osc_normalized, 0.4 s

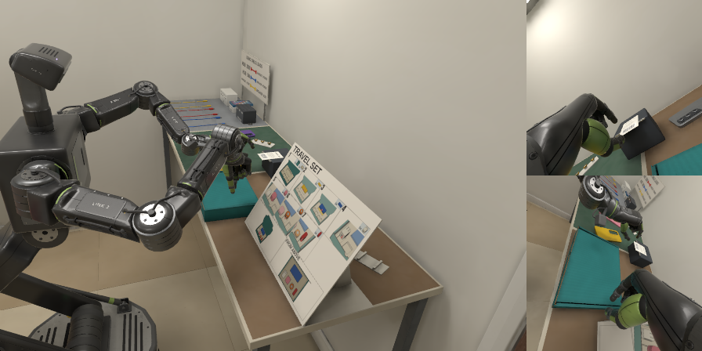R 538 -119 118, 6 -8 -99, 43 90 -5, 4, tips 15 33 124, 16 60 125, 6 44 74, -10 40 66, -21 39 60. L 661 164 108, 79 4 -61, -61 -3 -79, 14, tips 15 -26 125, 15 -67 126, 7 -44 74, -10 -40 66, -22 -39 60. Base. Camera 310 -1076 680, 28 84 -47, 96 -29 6

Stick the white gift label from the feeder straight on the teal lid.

[0.085, -0.005, 0.013, 0.017, -0.219, 0.572, 0.90, 0.000, 0.000, 0.000, 0.000, 0.000, 0.000, 0.000, 0.000, 0.000, 0.000, 0.000, 0.000, 0.000, 0.000, 0.000, 0.000, 0.000, 0.000, 0.000, 0.000, 0.000, 0.71, 0.000, 0.000, 0.000, 0.000, 0.000, 0.000, 0.000, 0.000, 0.000, 0.000, 0.000, 0.000, 0.000, 0.000, 0.000, 0.000, 0.000, 0.000]
